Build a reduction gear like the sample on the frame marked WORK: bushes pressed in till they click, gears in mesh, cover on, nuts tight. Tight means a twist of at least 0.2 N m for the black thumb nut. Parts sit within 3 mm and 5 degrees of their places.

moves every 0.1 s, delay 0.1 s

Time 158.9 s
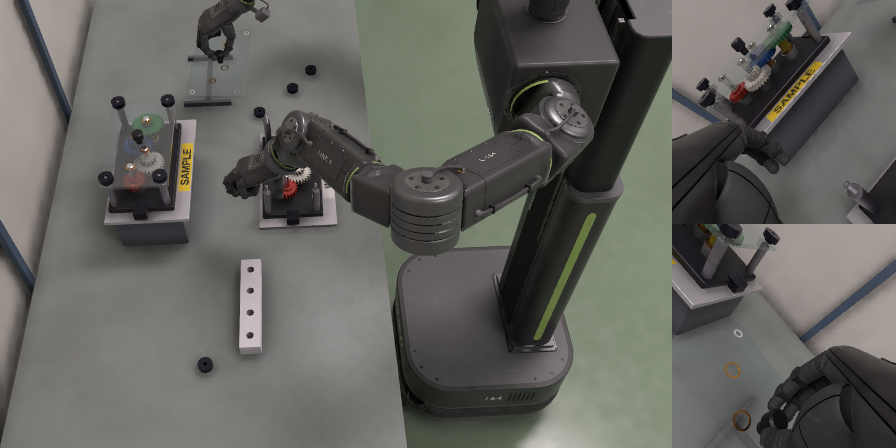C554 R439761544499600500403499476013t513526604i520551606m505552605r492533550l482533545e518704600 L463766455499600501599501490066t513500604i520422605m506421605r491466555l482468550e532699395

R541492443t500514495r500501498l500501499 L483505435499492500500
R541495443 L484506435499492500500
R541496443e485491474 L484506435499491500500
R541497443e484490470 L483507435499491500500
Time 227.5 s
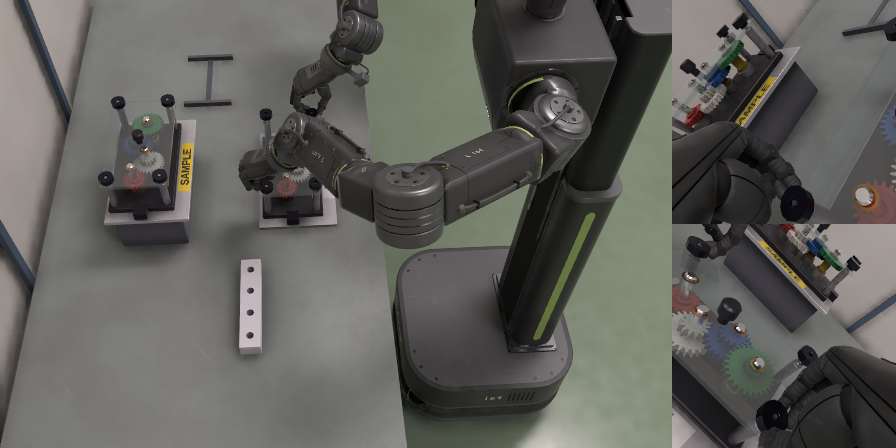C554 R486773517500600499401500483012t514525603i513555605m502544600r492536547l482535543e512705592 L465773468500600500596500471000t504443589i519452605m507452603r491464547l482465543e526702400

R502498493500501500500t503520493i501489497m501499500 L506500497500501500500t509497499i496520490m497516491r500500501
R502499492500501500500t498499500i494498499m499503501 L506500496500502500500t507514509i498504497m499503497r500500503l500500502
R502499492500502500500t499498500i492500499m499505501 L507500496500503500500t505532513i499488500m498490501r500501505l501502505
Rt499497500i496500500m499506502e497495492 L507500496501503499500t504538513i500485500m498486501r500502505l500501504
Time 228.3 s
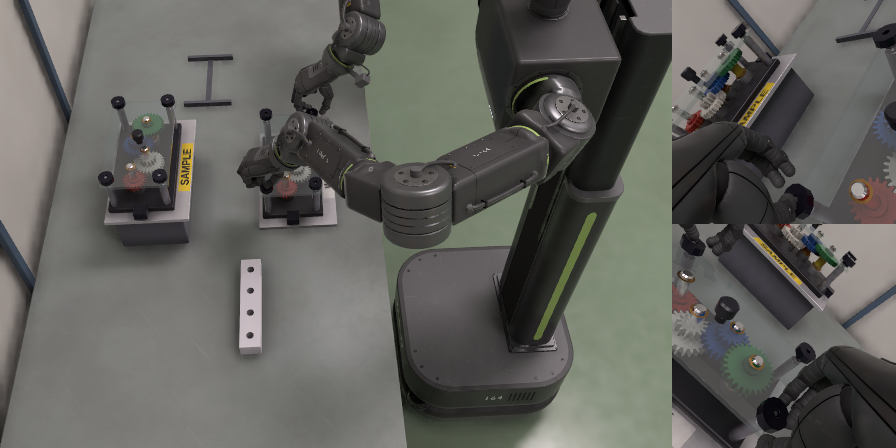C554 R487773517500600500401500487020t513520604i513560605m502545600r492536547l482535543e511703591 L466771468500600500594501467015t510465599i520437605m506438605r491465553l482466548e527701399

R500499492t499498501i505507500m503524506r500499504l500499503 L503507497500503499500t507536505i500502500l500500501
Ri504502501m505516504r500500503l501499505 L504507497500503499500t507537504r500500501
R502499499i503498501m503501501r500500502 Lt505538503l501500501
Ri502496500m501496500l501499503 Lt503539503
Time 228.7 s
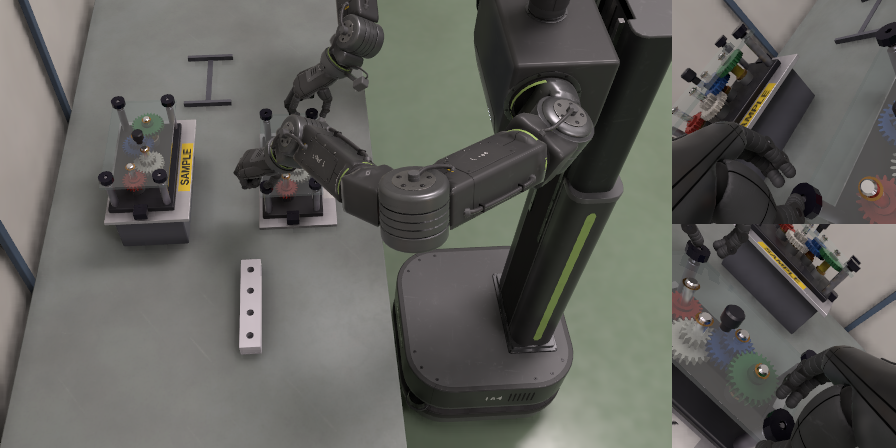C554 R486773514500600500401500486038t513516604i518566605m505567606r492534551l482533547e511703590 L465771466500600500593500464018t516469600i520438605m506438605r492466554l482467549e527701399

Ri501496500m500494500r500500502 Lt503539502r500501501
Ri501497500r500500502l500500501 Lt504535500l500501501
Rm500498500l500500501 Lt498498500
Rr500500502 Lt496481501
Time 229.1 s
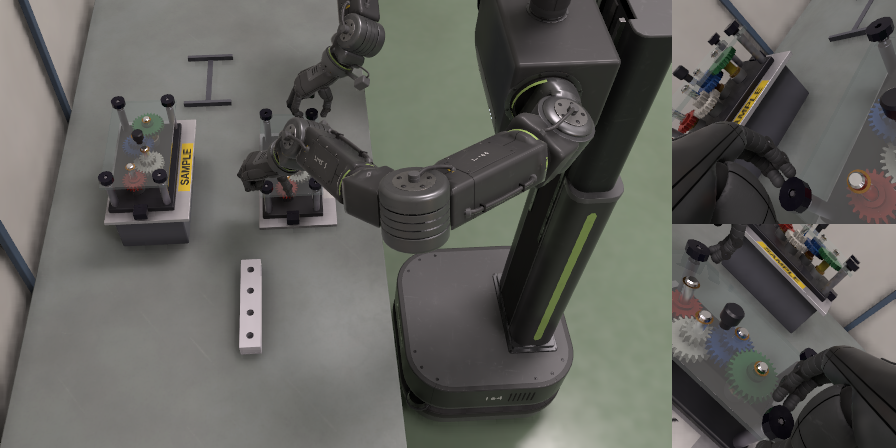C554 R486773515500600500401500486033t513517605i520562605m506562606r492534554l482533549e511703590 L466773467501600500593499463056t519507603i520439605m506438605r492466555l482467550e527702399

Lt495477501
hold
Lt498493500
hold
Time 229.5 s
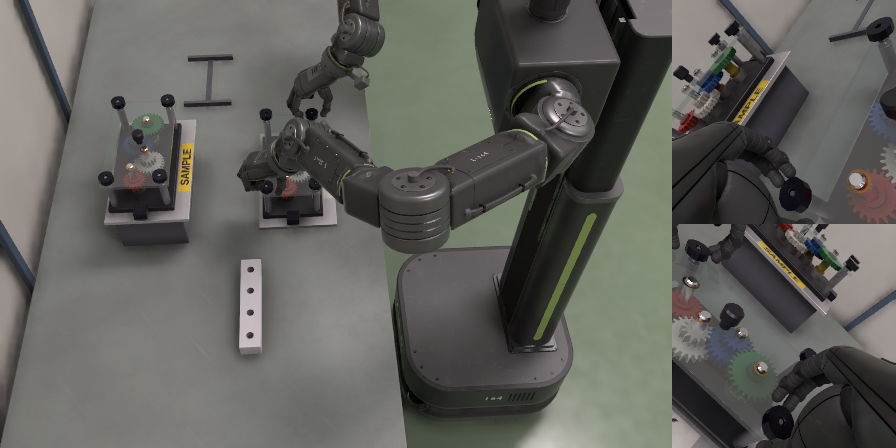C554 R486773515500600500401500486032t512517605i520562605m506561606r492534555l482533550e511703590 L466773467500600500593500463034t514485604i520439605m506438605r492466556l482467550e527702399

R501500500500492500500 L501500500500493500500
R501500500500476500500 L502500500500480500500
R501500501500460500500e518496525 L502499500500466501500e489501515
R501499501500450500500 L501499501500458501500
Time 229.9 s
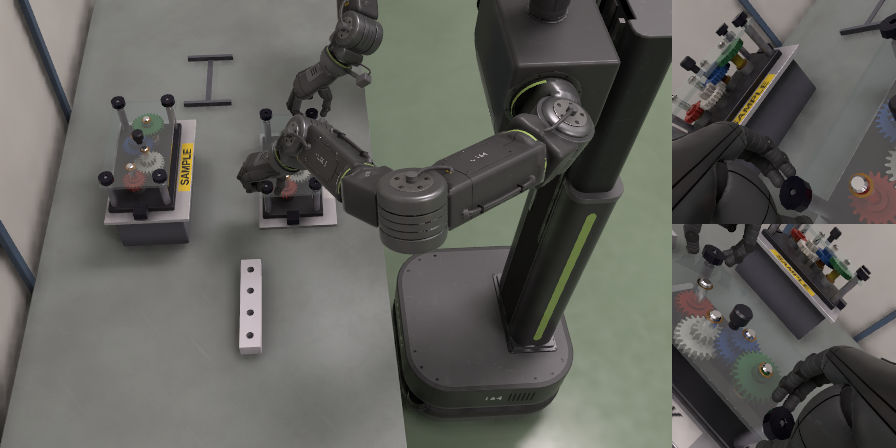C554 R486773515501600500404501472032t512517605i520562605m506561605r492534555l482533550e512703592 L466773466501600500597499475032t513483605i520439605m506438605r492466556l482467550e527702400

R501500502499446500500 L500499501500461501500
R501500501499445500500m499501500e514491515 L500499501499474501500
R500499500498453500500m499502500e509497511
R500499499498470501500
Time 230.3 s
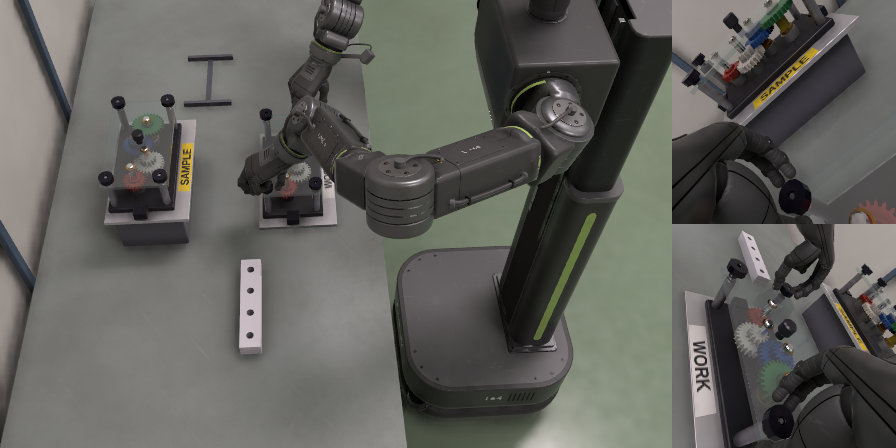C554 R487773515501600501437502422032t512517605i520562605m505561605r492534555l482533550e518700600 L466773467500600500599500514032t513483605i520439605m506438605r492466556l482467550e522703405

L501499499500499500500
hold
R501499500m501499500 L502499500
hold
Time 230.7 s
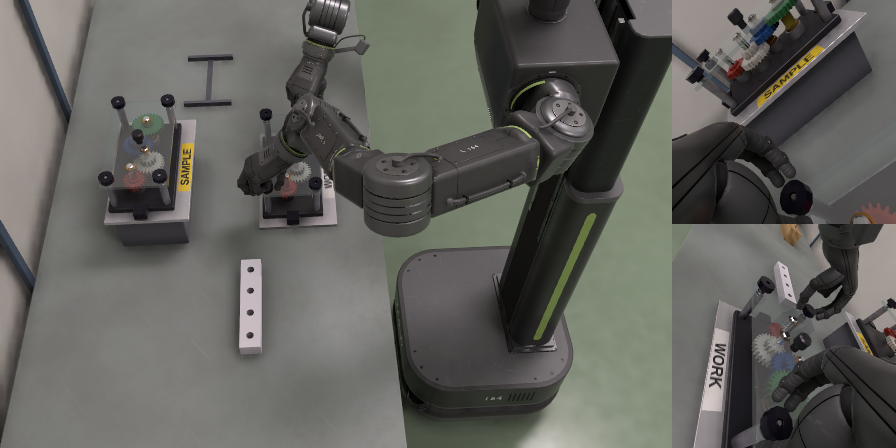C554 R486773515500600500453500412033t512517605i520562605m505562605r492534555l482533550e519701601 L466773467500600500599500516032t513483605i520439605m506438605r492466556l482467550e522702406

hold
R501500501t500503500i500497500m500498500 L502500501t500498500i500501500m500502500
Rt500505500i500494500m500495500 L502501502t500495500i500504500m500505500
Rt500505500
Rt500505500i500494500m500495500 Lt500495500i500504500m500505500
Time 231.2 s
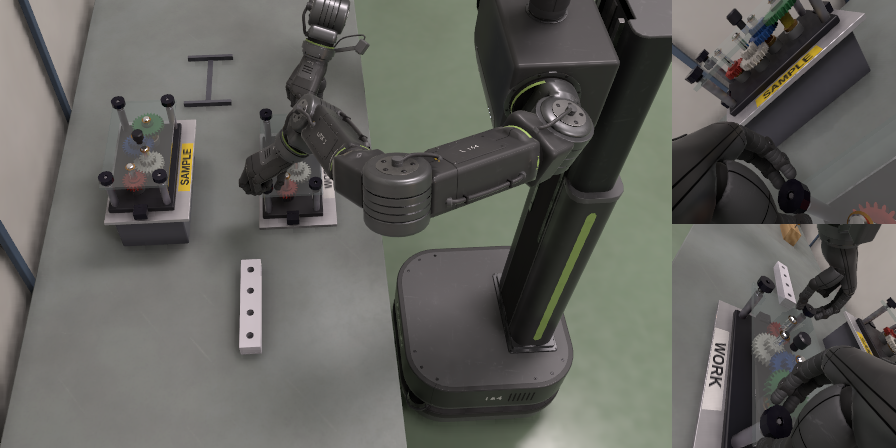C554 R486773515500600500453500412026t513520605i520558606m505559605r492534555l482533550e520701601 L466773467500600500599500516027t513480605i520441605m506441605r492466556l482467550e522703406

Rt500505500i500494500m500495500 Lt500495500i500504500m500505500
R501499500t500499500i500494500m500495500 Lt500500499i500504500m500505500
Rt501508498i499496499m500496499 Li500504500m500502500
R501500501500501500500t502524491i498489495m499490495r500500498l500500498 L501500500500501500500t500491497i499503499m499503498
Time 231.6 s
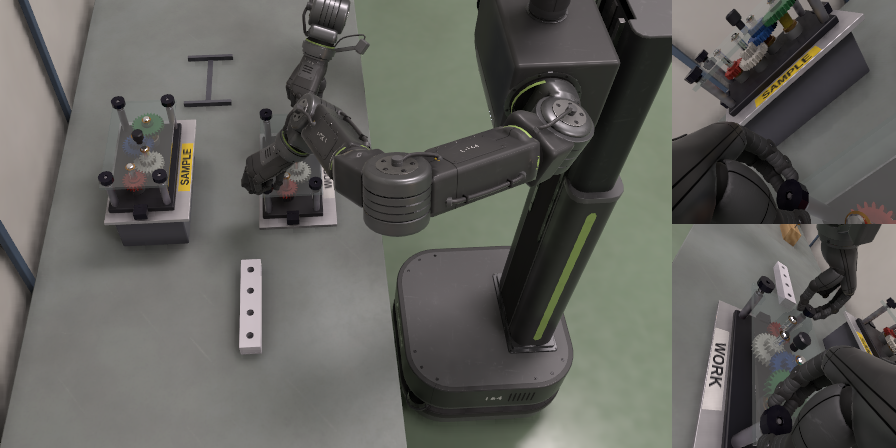C554 R486773515500600500453500412021t512521605i520554606m506555606r492534555l482533550e520701601 L466773467500600500599500516021t513479605i520444605m506445606r492466556l482467550e522703406

R502500501500506500500t504537482i497483492m499484491 L502499500500506500500t502474492i498509497m499509496r500500498l501499498
R502500500500512500500t505539480i497481492m499483491r500500497l501500498 L502499500500512500500t504462483i498515494m499516492
R502499499500519500500i497479491m499482491l501500498 L501499499500518500500t505462481i498518493m499518492r500500497
R501499499500523500500m499481491r500500498 L500499498500523500500i498519492m499518491l500500498e509498488
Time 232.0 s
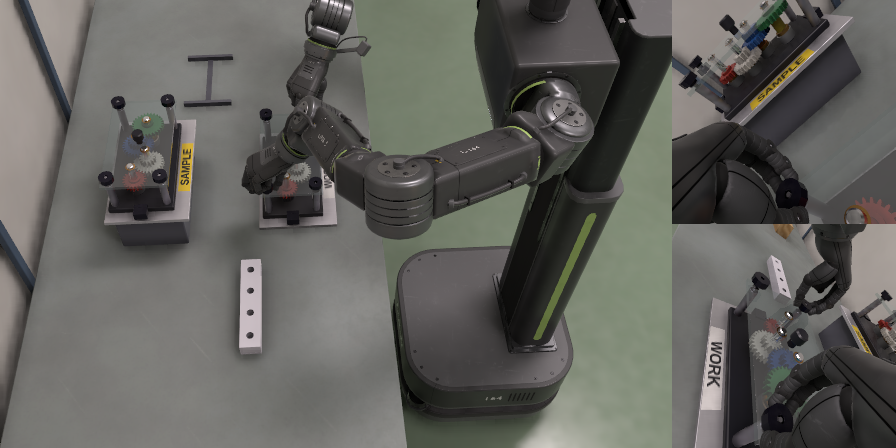C554 R486773516501600500446500416017t512524604i520553605m505555605r492534553l482533548e520701602 L467773467500600500600500508017t513475604i520445605m505446605r492466554l482467548e522703405

R501499499500523500500i495481492r500500498l500500498 L500499498500523500500r500500498l500500498
R500499498500521501500t509536480i492489495m501480490r500500498l500500498 L499499499500521500500i496519492r500500498
R500499498500518500500 L499499499500518501500t501464481i496520492m505513494r500500498l500500498
R499499499500515500500t513536481i494487494m499478489r500500498l500500498 L499499500500515501500t498465480i496522491m504511494r500500498
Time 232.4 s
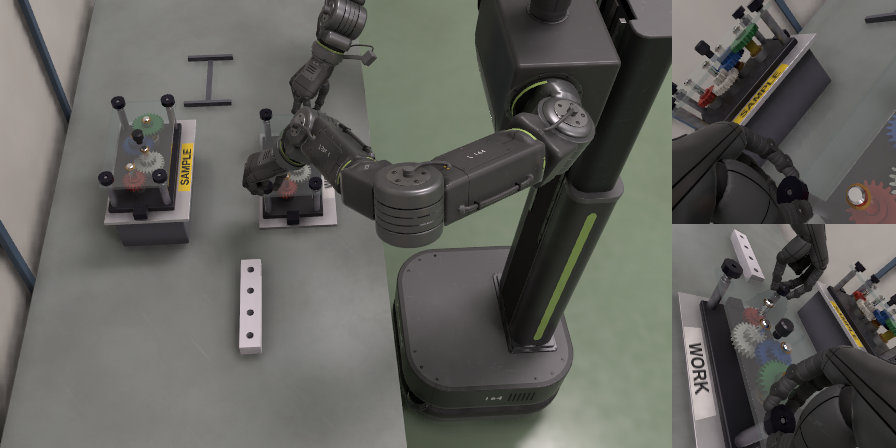C554 R487773515500600500427500432014t506526603i523548604m503556605r492534551l482533546e519704601 L467773467500600500599500483013t518474604i520444605m500452603r492467552l482467546e525702402

R498499501500513500500 L499499501501512500500
R498499501500511501500t516537480m501478488r500500498l500501498 L500499502501511500500t494465481r500500498l500499498
R499499501500509500500 L500499502500509500500
R501499500500507500500t517538479i494484493m495479489r500501499 L500499501500508500500
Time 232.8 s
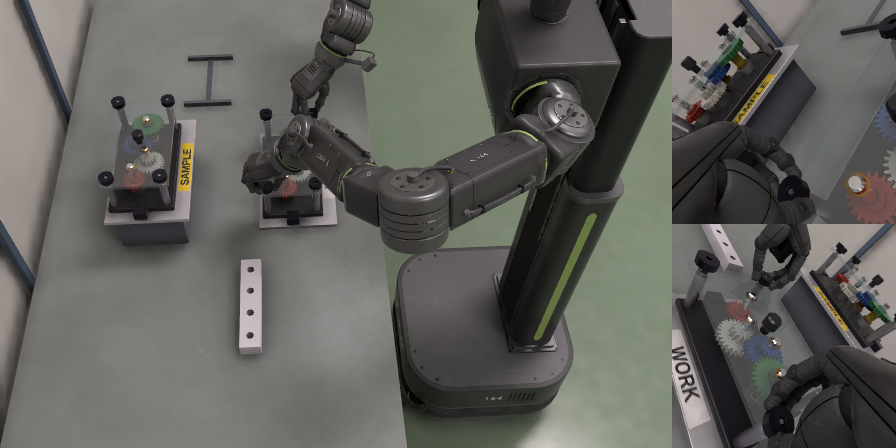C554 R487773515500600499418500443015t505525603i523549604m508555605r492534549l482533544e517706600 L467773467500600500595500470013t520474604i524445605m503451603r492467549l482466544e527703400

R500499500500507500500 L500499501500507500500t493465481r500499499l500499499
R500499500500507500500 L500499501500507500500
R500499500501506500500t519538478i494484492r499501499l500501500 L500499501500507500500t491465480r500499499
R500499500501506500500e496496494 L500499501500506500500
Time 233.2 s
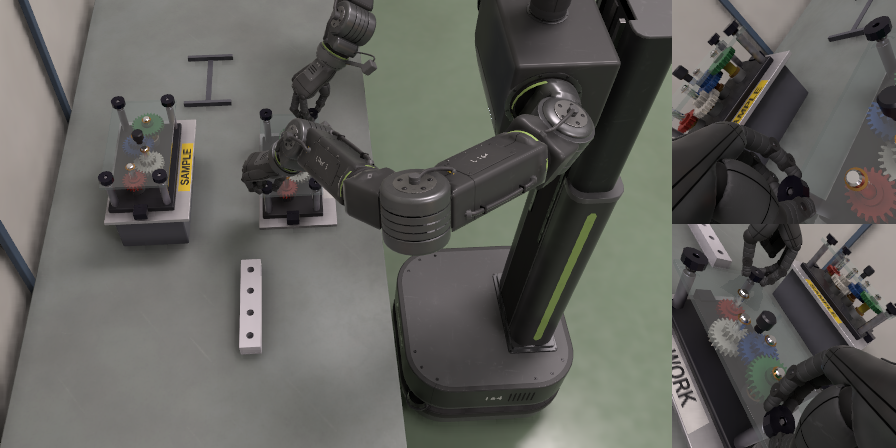C554 R487773515500600499413500451014t505525603i524547604m507556605r492535548l482534543e516706599 L467773467500600500592500462013t520474604i524445605m502451603r492466548l482465543e527702399

R500499500t521538477i493484491m497478488 L500499501500505500500
hold
Lt489465480m502513493r500499499
Rt518539477i496483492r500501499
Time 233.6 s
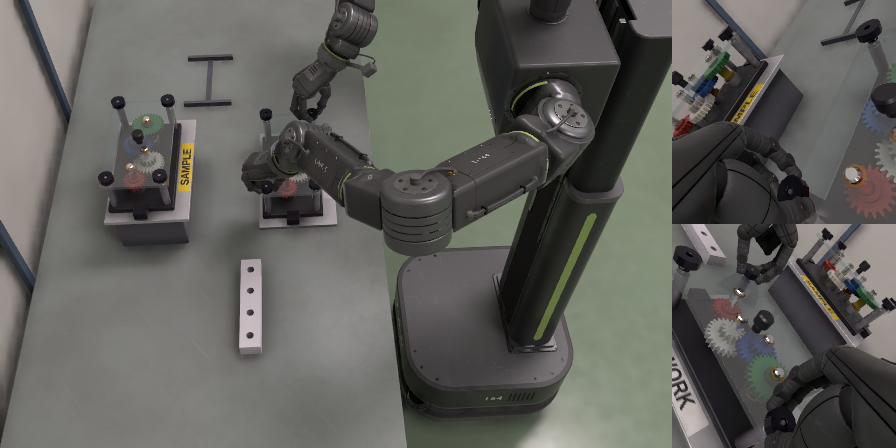C554 R487773514500600499412500453009t519531602i519548604m507555605r491535547l482535543e516705598 L467773466500600500591500458013t518474604i524445605m502451603r492466548l482465543e528702399

Rt494513493i499487494m498484492 Lt496466482i493523490m502512494
Rt491502502i500488495m498485493 Lt514479489i493521492m500513493r499499500
R506498507500501500500t493499504i500488495m498487494 Lt513485493i493517494
Rt492490508i501493498m498493497r500500501l500500501 Lt510497500i492508497m498508496r500500501l500500501
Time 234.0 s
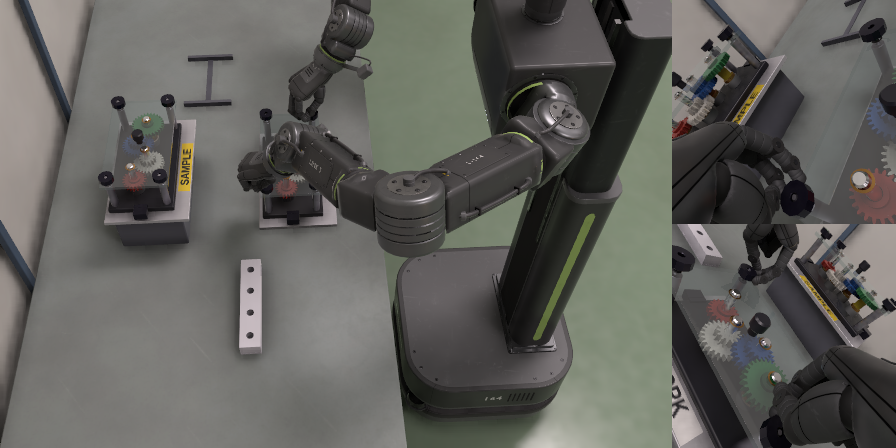C554 R485773514500600499411500454000t525556590i516545603m506548603r491536547l482535543e515705597 L465774467500600500591500458000t502451594i525452603m506452603r491464547l482465543e527702399

R506500506500502500500t491473513i504506501m501506501r500498505l500499503 L506498500500502500500t509518508i496498500m500495500r500501503l500501502
R506500505500502500500t489464513i503514502m502513502r500499505l501498506 Lt508530510i498490501m500488502r500502507l501502506
R505500504501503500500t490464512i502515501m501513501r500499504 L504499500500503500500t508531509i499489500m500488501r500501505
R503501503501503499500t489469508i502512501m501510501l500499503 Lt506535509i499490500
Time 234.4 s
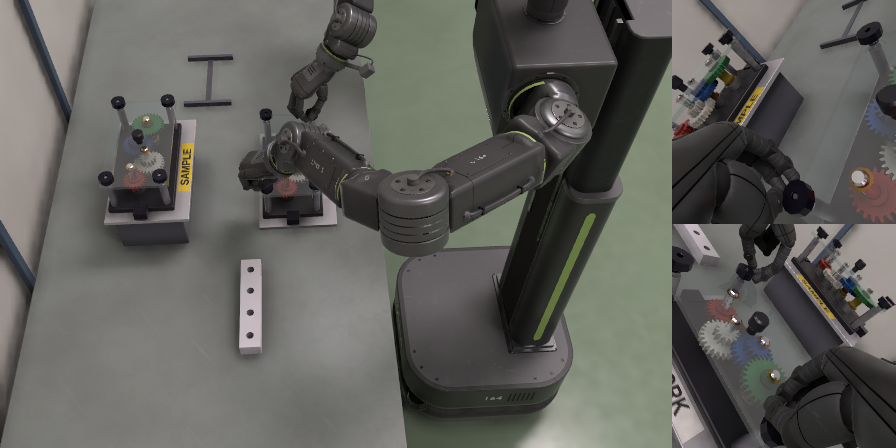C554 R486773514500600499410499455000t524544597i519555605m505556605r491535551l482533547e516705598 L465773467500600501590501456000t504456596i521444605m506444605r491466552l482466547e528702398

Rt487466507i501505500m501504500r500500502l500500502 L505503502499503500500t509537508i499496500r500500502l500501502
R503503506500502499500t485465505i501501500 Lt514536505l500500501e498500502
R500501503500502500500t489483500i500499500m500499500r500500502 L500502502500503500500t509512501i500501500r500500502l500500501
R500500500500503500500t498502500 Lt501495500i500501500
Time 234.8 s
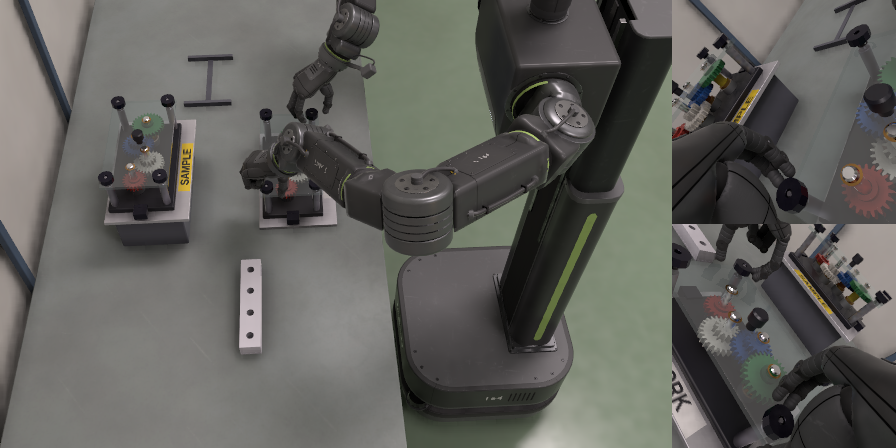C554 R487773515500600499409500458041t511509604i520563605m506563605r491535554l482533550e516706597 L467773467500600500588500453044t515494605i520437605m506438605r491466554l482467550e528702398

Rt502509500 L500500498500502500500t497488500
Rt504510500r500499501 L501499499
L502499500500501500500
L501499501
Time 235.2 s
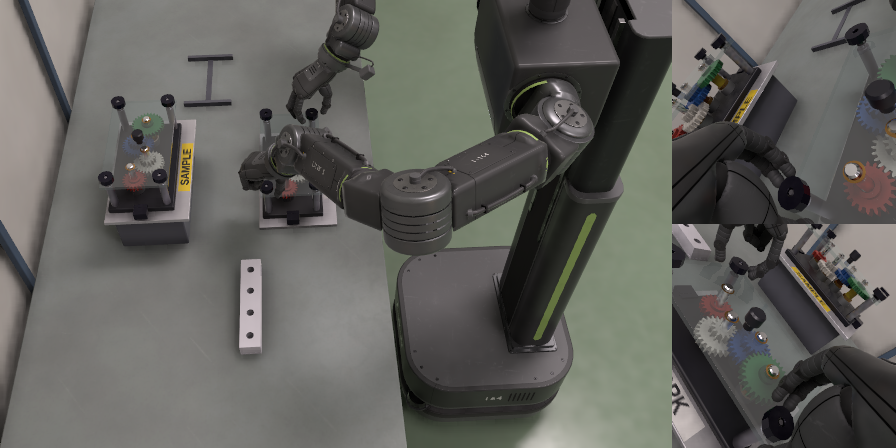C554 R486773515500600499408500460034t512515604i520562605m506562605r492534555l482533550e515706597 L466773467500600500587500452034t513485604i520438605m506438605r492466555l482467550e528702398

L501499501t499499500
Lt499499500
hold
R501499500500489500500 L502500500500489500500
R502500500500470500500 L501499500500471500500
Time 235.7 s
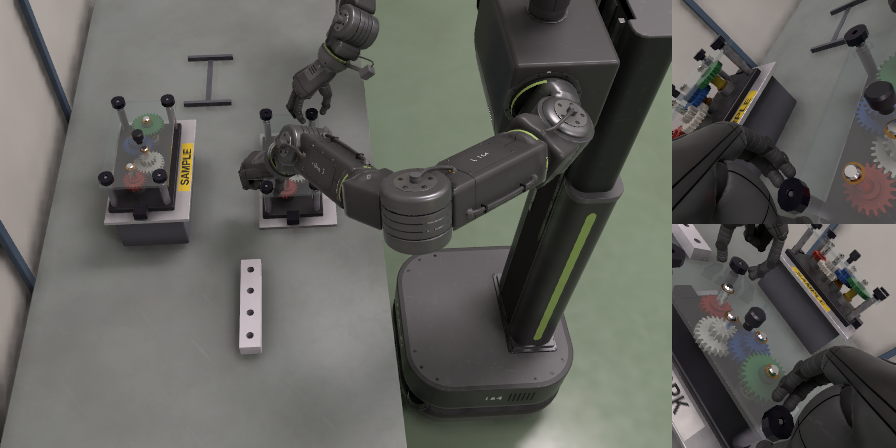C554 R486773515500600499408500460033t513516604i520562605m506562605r492534555l482533550e515706597 L466773467500600500587500451033t513483604i520438605m506438605r492466555l482467550e528702398

R502500501500454500500e514489515 L501499500500456500500e487502516
R501500501500445500500 L501499501500447501500
R500499501499454500500 L500499502500455501500
R499499500498471501500 L500499501499472501500
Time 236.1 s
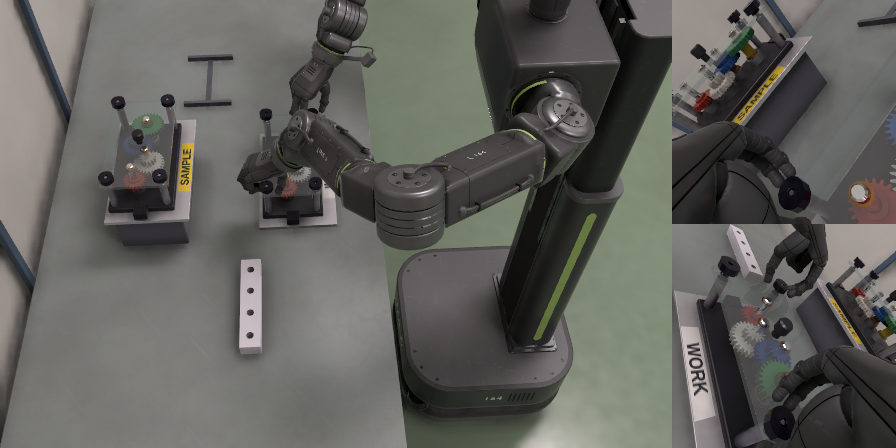C554 R487773515501600501433502426033t513516604i520562605m505562605r492534555l482533550e518702601 L467773467501600500599499489033t512483604i520438605m506438605r492466555l482467550e525702402

Ri500499500
hold
L502499500500499500500
hold
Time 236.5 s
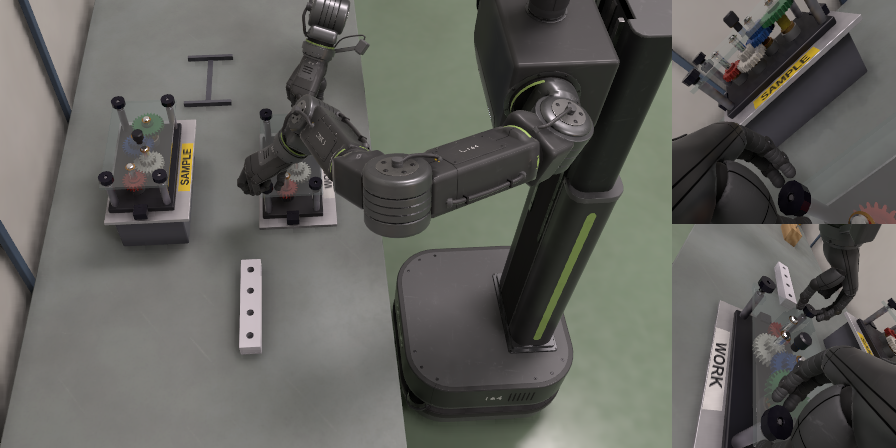C554 R486773515500600500453500412033t513517604i520561605m505562605r492534555l482533550e519700601 L466773467500600500599500513033t512483604i520438605m506438605r492466555l482467550e522703406

Rt500502500i500496500m500497500 L502500500t500497500i500503500m500503500
R500499501t500504500i500495500m500495500 L502500500500499500500t500495500i500505500m500505500
Ri500495500 L503500501
R501499501t500504500i500494500m500495500 Lt500495500i500505500m500505500
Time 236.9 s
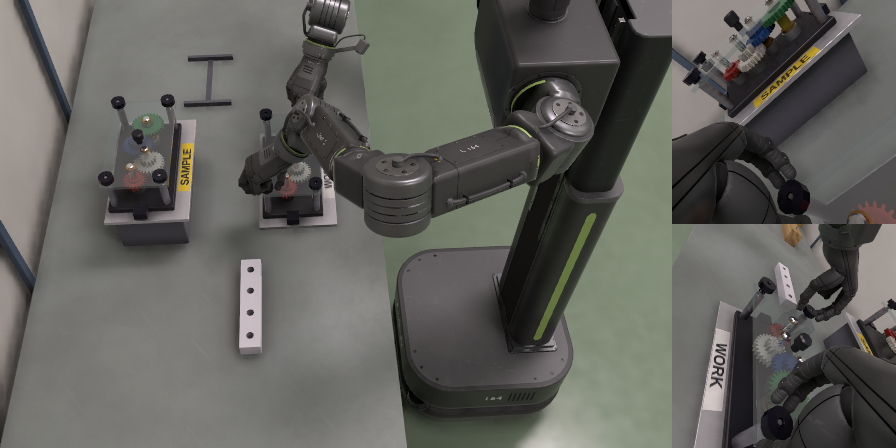C554 R486773515500600500453500412028t513518604i520559605m505560605r492534555l482533550e519700601 L466773467500600500599500514028t512481604i520441605m506440605r492466555l482467550e522703406

Rt500504500i500495500m500495500 Lt500496500i500505500m500505500
Ri500494500m500495500 Lt500496500i500505500m500505500
Rt500501500i500498499m500499500 Lt501493499i500504499m500503499
R502500500500501500500t501514496i499492497m499494497r500500499l500500499 Lt502480493i498510497m499509496r500500498l500500498
R502500501500502500500t503528489i497486494m499488494r500500497l501500498 L502499500500502500500t504468485i497516494m499515492l501500498
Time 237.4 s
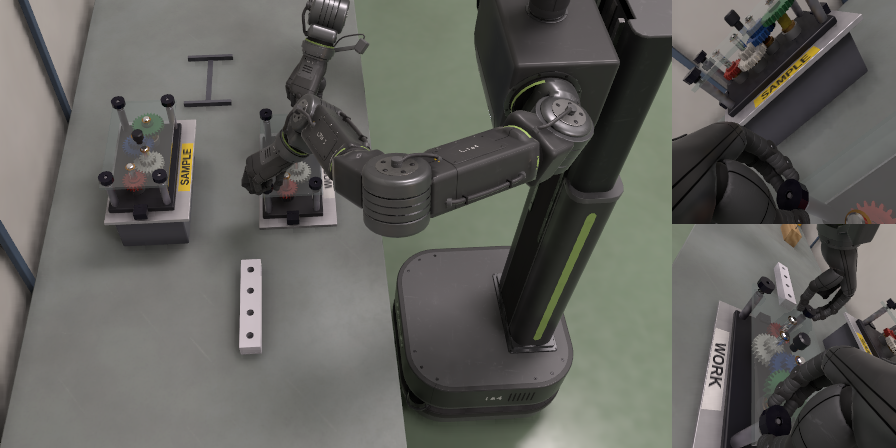C554 R486773515500600500453500412021t513521605i520554606m505555606r492534555l482533550e520700601 L467773467500600500599500515020t512477605i520445606m506445606r492466555l482467550e522703406

R502500500500507500500t504535484i497482493m499483492 L501499500500507500500t505466483i497517493m499516492r500500497
R501499500500513500500t504533485i497482493l501500498 L501499500500513500500t505466483i498519492m499518491l501500498
R501499500501520500500i497480492m500483492r500500498l501500498 L501499499500520500500r500500498e508498489
R501499500501525500500r500500498 L501499499500525501500m500517492r500500498l500500498
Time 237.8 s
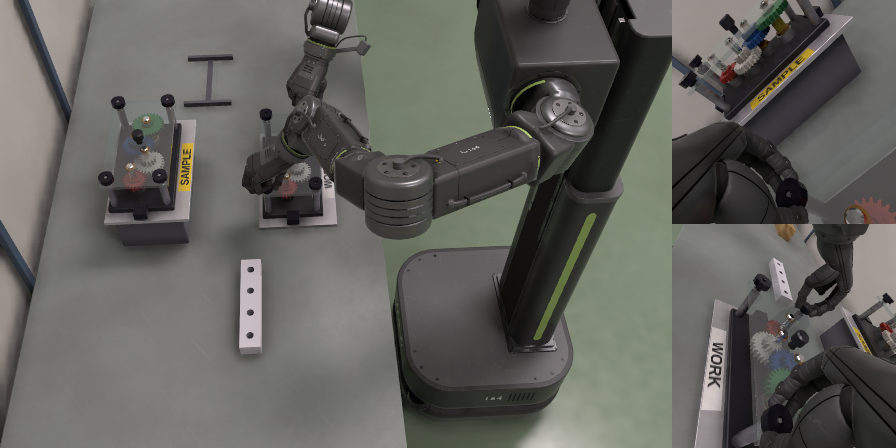C554 R486773515501600500447500415017t512524604i520553605m504554605r492534553l483533548e520701601 L467773467500600500600500508017t513475604i520445605m504446605r492466553l483467548e522703405

R501499500500527500500r500500498l500500498 L500499499500527501500t503467483r500500498l500500498
R501499500500526500500t508533484i497482493r500500498l500500498 L500498500500525501500
R500499501499521501500 L500498501500521500500t498467483i495520492m501514493r500500498l500500498
R500499501500517501500t512533484i497484493m498482491r500500498l500500498e494502493 L501499501500517500500
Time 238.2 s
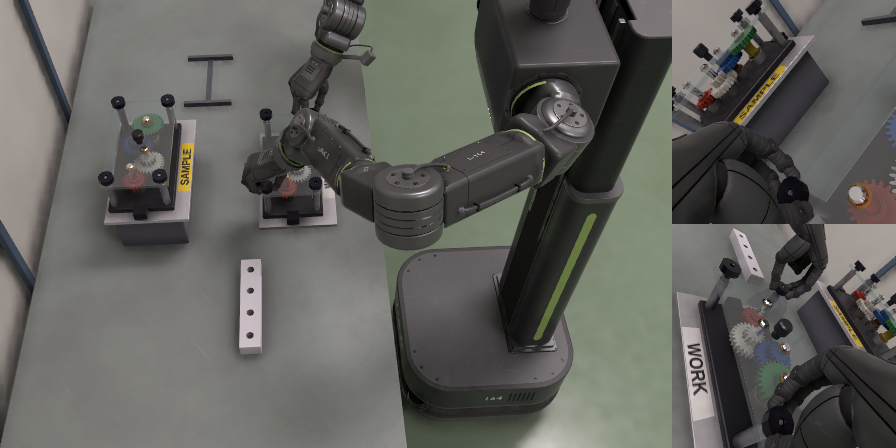C554 R487773515501600500426501433016t507524604i520551605m507555605r492533550l482533546e518703601 L467773467500600500598500480015t518475604i522445605m503449604r492466551l482467546e526702401

R500499501500513501500 L501499501500513500500
R500499501500511500500t514533484m497481491r500501498l500501499 L501499501500511500500t495467484r500499498l500499499
R500499501500509500500t516533484l500501499 L501499501500509500500
R500499501500508500500 L501499501500508500500t492468484i499522492l500499499
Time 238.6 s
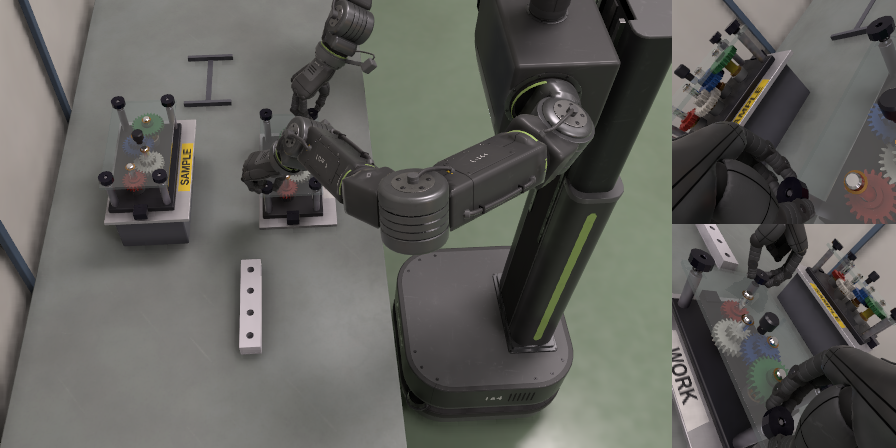C554 R486773515500600499416500446016t505524603i522550605m507555605r492533548l482533544e517704599 L467773467500600500593500464015t519474604i518444605m502450604r492466549l482467544e527702399

R501499501500507500500t517533483i495484493m501483491r500501499l500501499 L501499501500507500500e501496500
R501499501500506500500 L501499501500506500500t491468484r500499499l500499499
Rt518533483i495483492m503484492 Lt490468483i496520492
hold
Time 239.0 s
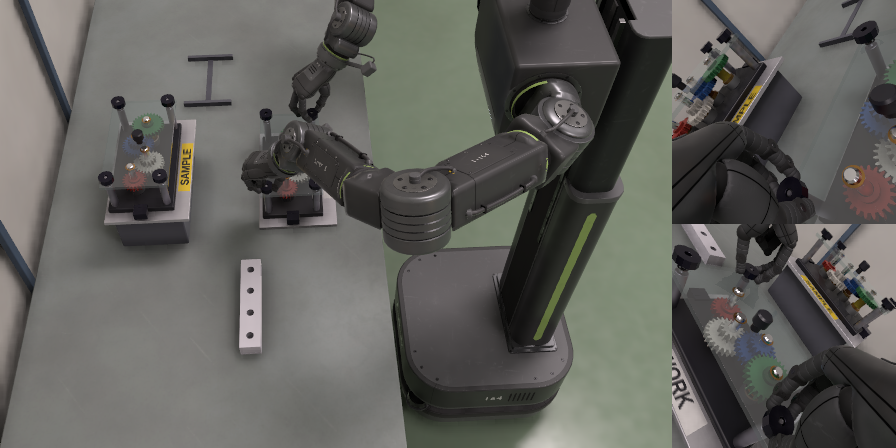C554 R486773515500600499411500454015t506525603i520553605m502553604r492535547l482534543e516705598 L467773467500600500590500456014t520474604i522445605m502450604r492465547l482465543e528701399

Rt518533483i497479491m501485493r499501500l500501500 Lt489467483m503513493r500499500
hold
hold
R503499498t516533484m499486493 Lt515476488i495521492m499513493
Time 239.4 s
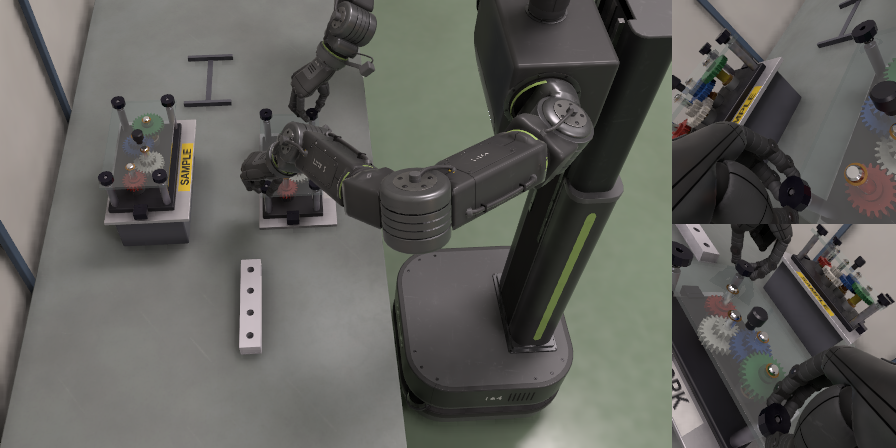C554 R486773516500600499411500455015t508524603i522552605m505552604r491535547l482535543e516705598 L466773466500600500590500456002t501464599i522446605m505452603r492464547l482465543e528701399

R504499498501501500500t509517495i497491497m500494497 L506498500500501500500t512491496i497514495m498511495l500500501
R504499498501502500500t499500500i499500500m501501500 L506498498500502500500t508509505i499502499m499501499r500501501l501502502
R503499498501503500500t499499500i500501500m501502500 L505499497500503500500t511526511i500491501m502491501r500502505l501503504
Rt500498500i500501500m500502500 Lt508531511i501489501m501488501r500502508l500501504
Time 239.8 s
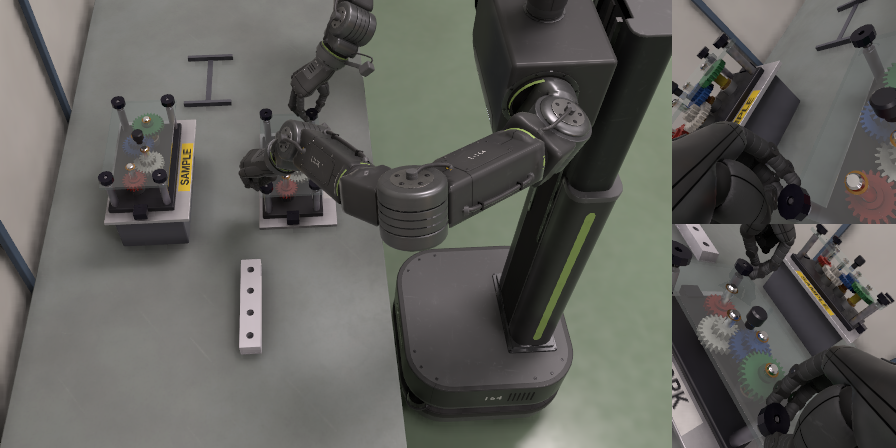C554 R486773516500600499410500456017t508524604i522553606m505553604r491536547l481535543e516705598 L466773468500600500589500454000t501451594i520450605m504450604r492464547l482465543e528701399

R503499499500502500500t501498500i500502500m500502500 L505501499500502499500t509535511i500489501l500501503
Rt502498500i500503500m500503500 L506503500500502499500t510539509i500493500l500501502
Rt504494500i499508500m500508500r500500502l501498502 L506504500500503499500t514540507i499498500l500500501
Rt504495500m500509500r500499503l500499502 Lt518538504l500500501
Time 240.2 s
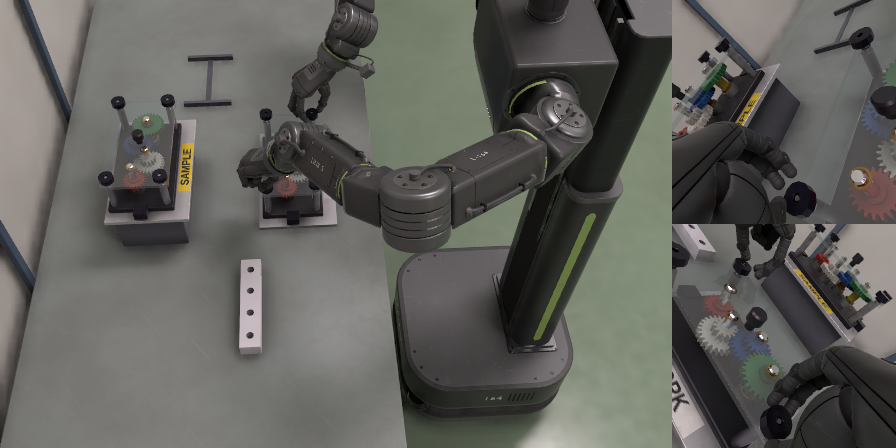C554 R486773515500600500409500458023t507521604i522555606m505556605r491536547l481535543e515705597 L466772467499600500588501452014t502466599i520438606m505439605r492466555l482468548e528700399

Rt504497501i498504500m500508500r501497504l500499504 L500503500500502500500t510513501i500501500l501500501
Rm500501501r500499505l500499502 L500500500500502500500t499492500
R500500500l501498503 Lt495485501l500500501
Rt501501500m500497500l501499503 Lt495487500
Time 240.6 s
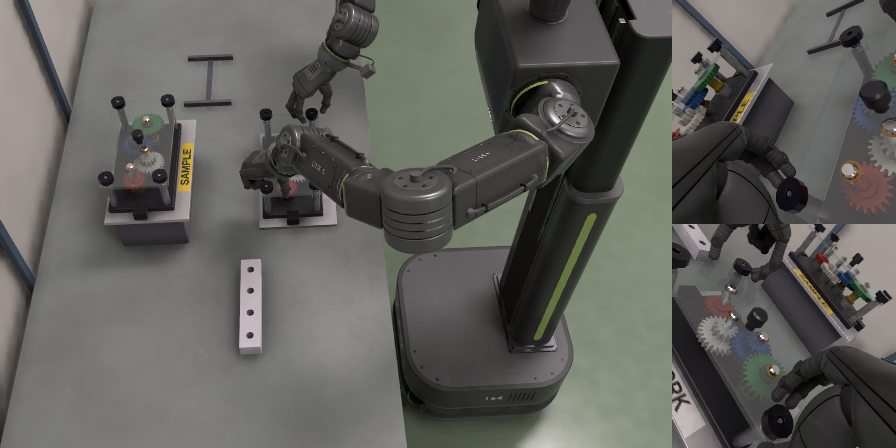C554 R486773515500600500409500458035t512516604i520562606m505565605r492533551l481534546e516705597 L467773467500600500586500449045t518496605i520438605m505439605r492466555l482468549e528701399

Rr500500502l501500503
Rl500500502 Ll500499501
hold
Rr500500501
R501499500500491500500 L501500500500490500500
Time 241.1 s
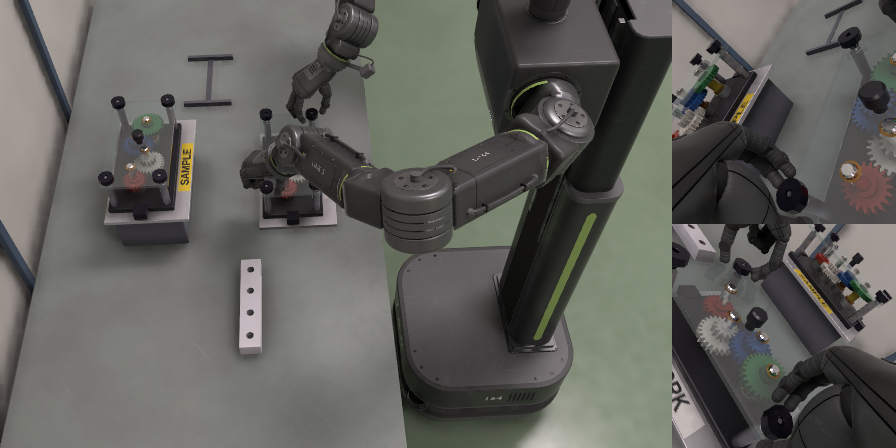C554 R486773515500600500409500458032t512517604i520561606m505562605r491534555l482533550e515705597 L467773467500600500586500448033t513484605i520438605m505439605r492466555l482467550e528701398

R502499500500474500500e509494510 L501500500500471500500
R502500501500459500500 L501499500500454500500
R501500501500450500500 L501498501500444501500e481502525
R500499501499457500500 L501498502500450502500t502499500
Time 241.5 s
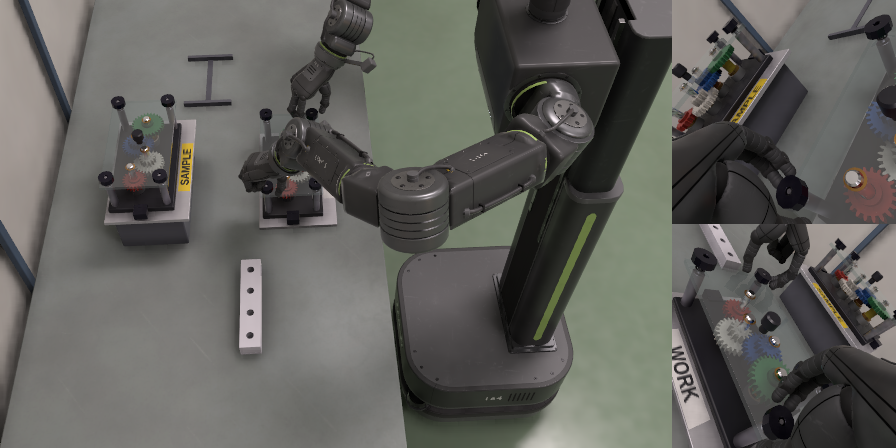C554 R487773515501600501421501439032t513517604i520561606m505562605r491534555l482533550e517703600 L467774467501600500596499471033t511484605i520438605m505439605r492466555l482467550e526702400

R499499501498472501500e503495501 L501498503500468502500t506499500
Lt510499501
Lt513499501
L501498504500498500500t515499501
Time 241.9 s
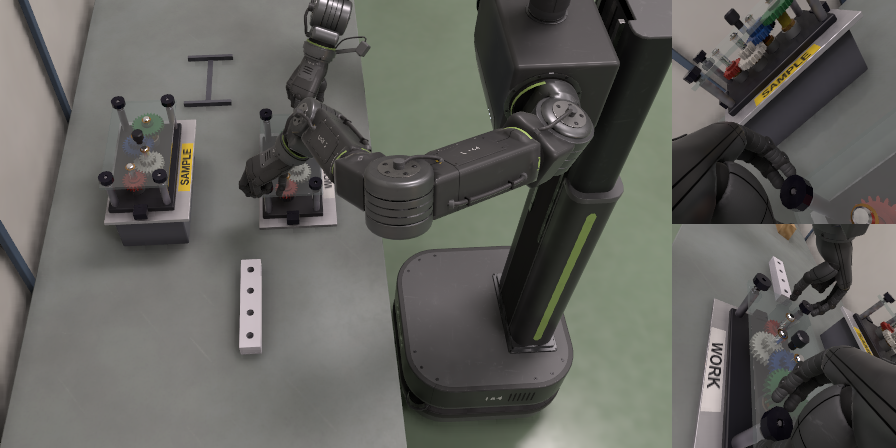C554 R486773515500600500450500413032t513517604i520561606m505562605r491534555l482533550e520701601 L467774466500600500599500514032t503483604i520438605m505439605r492466555l482467550e522702406

L501498505t517499501
L501498505t519499500
Lt521498500
Lt522498500
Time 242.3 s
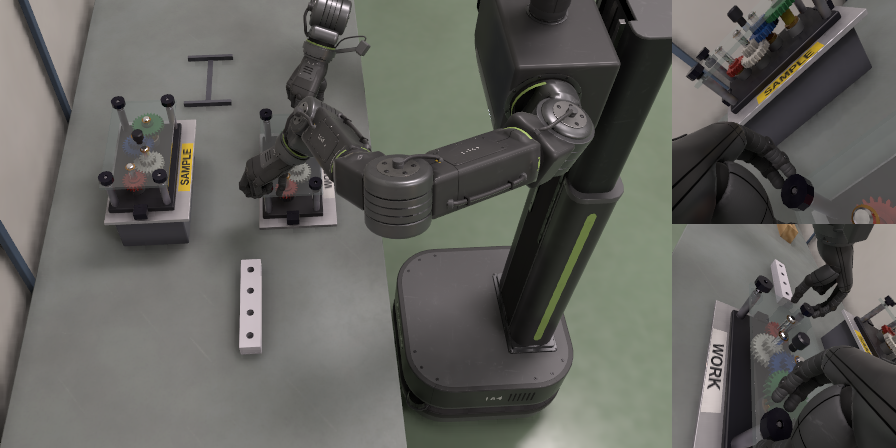C554 R486773515500600500451500413032t513517604i520561606m505562605r491534555l482533550e520701601 L467774466500600500599500515032t504483604i520438605m505439605r492466555l482467550e522702406

R501500503 Lt523498500
R501500504 Lt524498499
Lt526497499
Lt526497499
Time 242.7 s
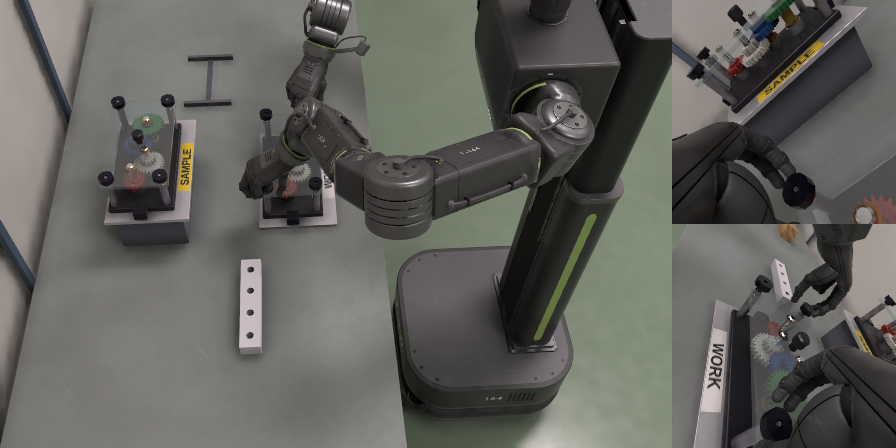C554 R486773515500600500451500413032t513517604i520561606m505562605r491534555l482533550e520701602 L467774465500600499599500515032t505483603i520438605m505439605r492466555l482467550e522702406

Lt527497499
Lt527496499
hold
Rt500501500i500497500m500499500 Lt521496500i500502500m500502500
R501500504t500505500i500494500m500495500 L500497512t510494501i500505500m500505500
R501500505i500494500 L500497516t508494501i500505500
